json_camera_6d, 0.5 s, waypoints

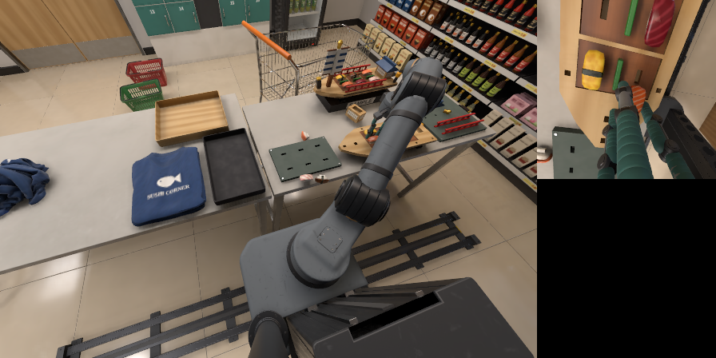R 480 -189 871, -1 52 85, 95 26 -15, 39. Base. Camera 728, 0 -53 -85
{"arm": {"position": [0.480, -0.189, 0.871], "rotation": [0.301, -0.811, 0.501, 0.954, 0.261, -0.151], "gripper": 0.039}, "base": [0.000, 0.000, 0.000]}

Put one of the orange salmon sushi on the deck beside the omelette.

{"arm": {"position": [0.512, -0.182, 0.876], "rotation": [0.222, -0.833, 0.506, 0.975, 0.188, -0.118], "gripper": 0.034}, "base": [0.000, -0.001, 0.000]}
